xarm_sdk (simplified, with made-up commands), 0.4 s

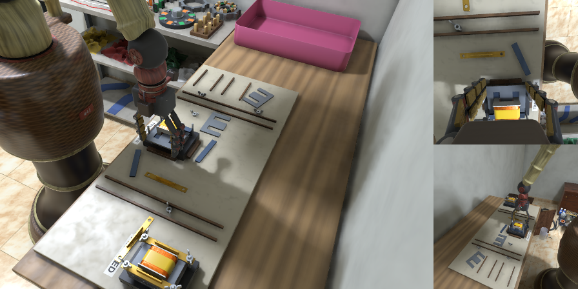R 509 -51 68, 0 0 -100, -100 1 0, 95. Base. Camera 875 -547 692, -26 64 -72, 91 41 4
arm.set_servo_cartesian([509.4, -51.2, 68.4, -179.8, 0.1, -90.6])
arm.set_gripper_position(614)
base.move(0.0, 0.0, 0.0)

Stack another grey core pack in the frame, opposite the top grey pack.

arm.set_servo_cartesian([509.2, -52.3, 68.9, -179.9, 0.1, -90.7])
arm.set_gripper_position(680)
